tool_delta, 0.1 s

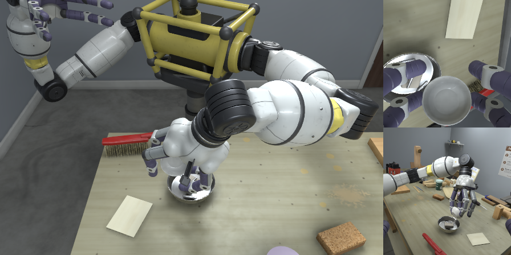R -358 361 956, 79 7 -60, -59 -13 -79, 202, tips 29 -117 235, 29 116 235, -29 116 235, -29 -116 235. L -54 644 578, -38 87 32, -88 -44 18, 67, tips 29 46 234, 29 -46 234, -29 -49 235, -29 49 235. Camera 1706, 0 65 76, 100 0 0

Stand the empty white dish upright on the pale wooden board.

R500500500i500500500m500500500 L515516501504517509501t500500500i500500500m500542487r500458487
